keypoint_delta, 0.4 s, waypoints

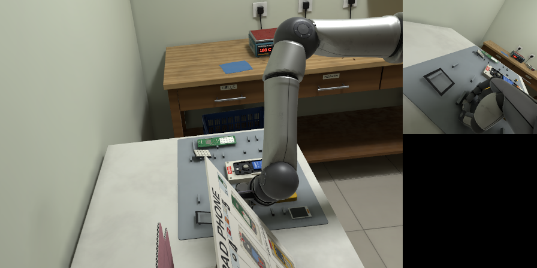R 26 594 642, -32 95 -3, -11 0 99, 0, tips 15 29 90, 16 47 92, 6 36 59, -8 34 52. Base. Camera 1418, -5 50 87, 100 9 0

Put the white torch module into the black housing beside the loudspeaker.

R500484500499500505500500496t500503499i500497499m500501498r500501497 B500500500
